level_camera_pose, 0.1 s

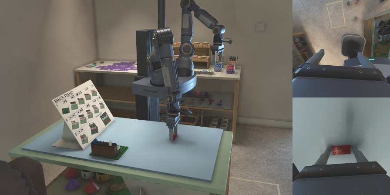R 131 690 1435, 0 100 1, -35 1 -94, 76. L 500 402 2024, 0 100 0, -57 0 -82, 110. Base. Camera 719, -1 31 95, 100 3 0
R533672609500600501465501406076 L625601756500600500443500418110 B500500500

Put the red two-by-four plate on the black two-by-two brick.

R533673609
